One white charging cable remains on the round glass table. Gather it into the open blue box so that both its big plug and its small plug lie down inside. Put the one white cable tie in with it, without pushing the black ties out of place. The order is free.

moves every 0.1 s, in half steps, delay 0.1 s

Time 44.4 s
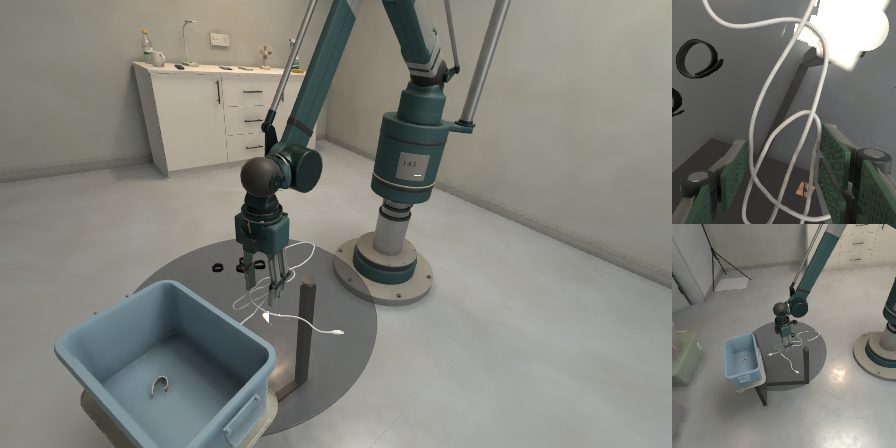C530 R467639400500600500591500459065e520445477

R498506500500500500490
R498506500500500500490
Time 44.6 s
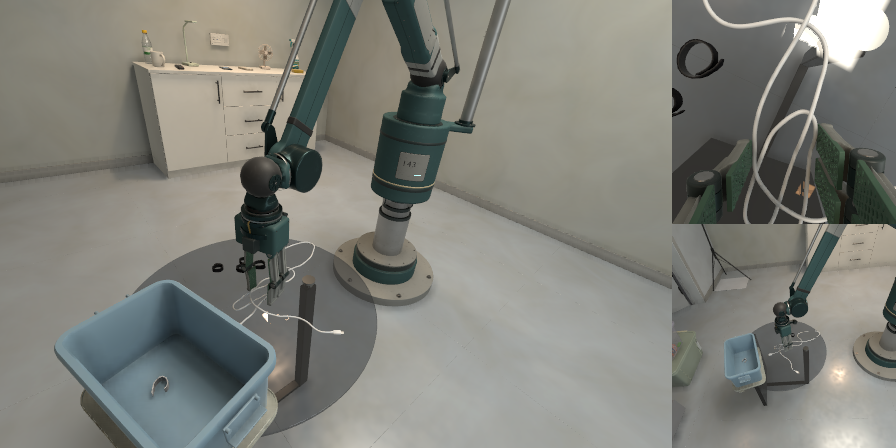C530 R467639400500600500591500459063e520445477

R500506500500500500490
R502506500500500500490
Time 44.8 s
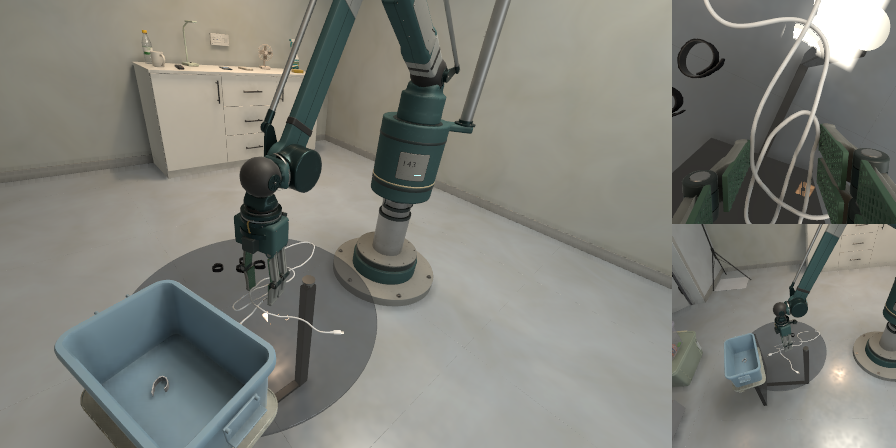C530 R466639400500600500591500459053e520445477

R502508500500500500490
R502508500500500500490
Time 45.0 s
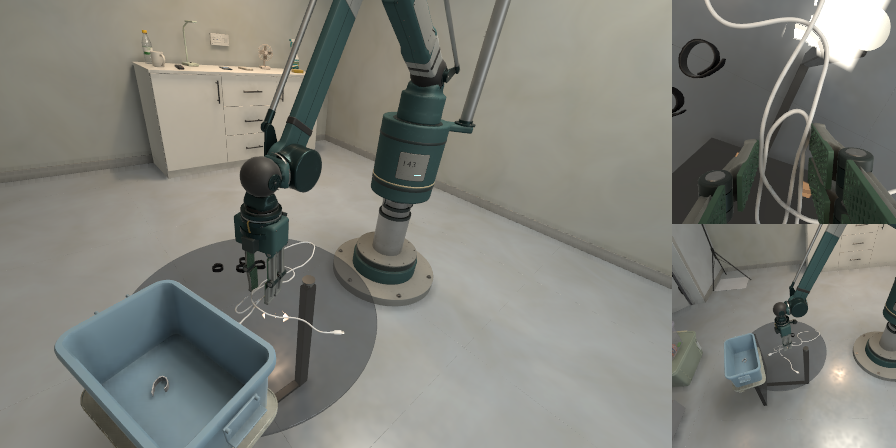C530 R466639400500600500591500459048e520445477

R502508500500500500490
R500508500500500500490
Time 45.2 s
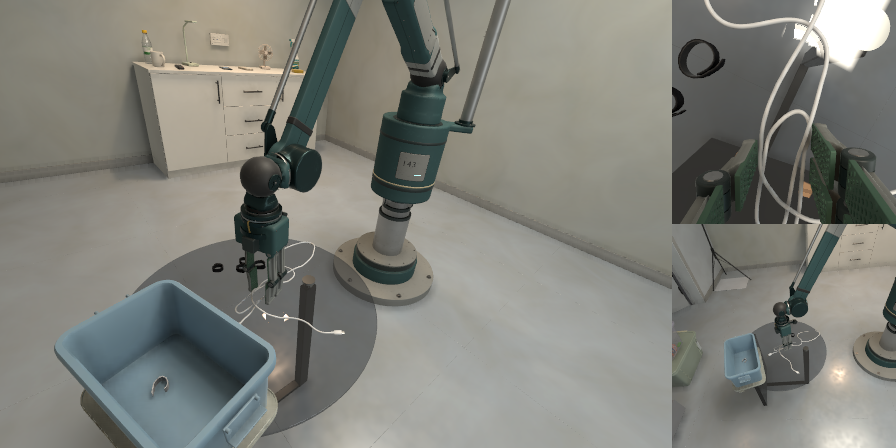C530 R467639400500600500591500459039e520444477

R500508500500500500490
R500508500500500500490
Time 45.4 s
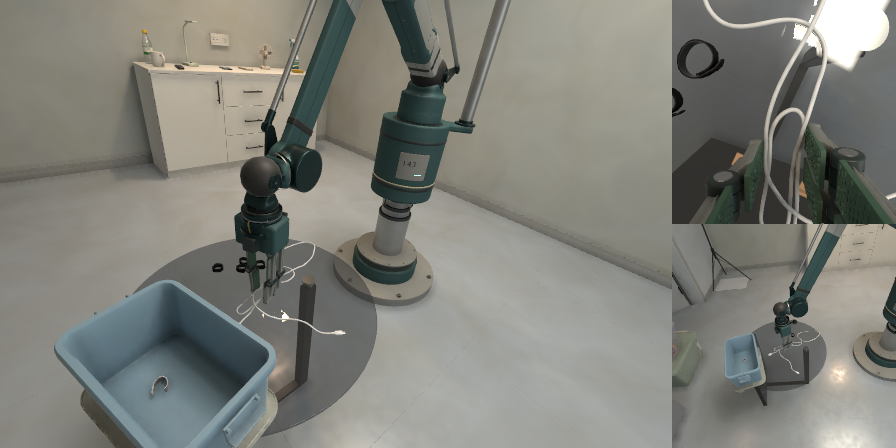C530 R467639400500600500591500459039e520445477

R500508500500500500490
R500506500500500500490
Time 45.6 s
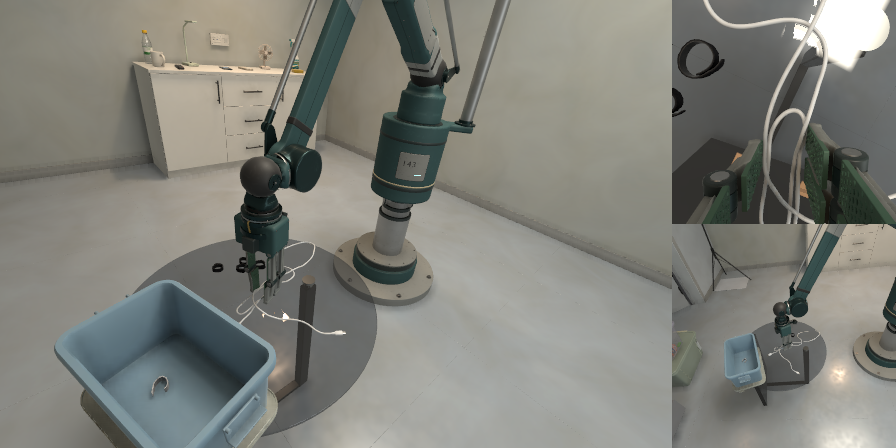C530 R467639400500600500591500459042e520445477

R500508500500500500490
R502506498500500500490
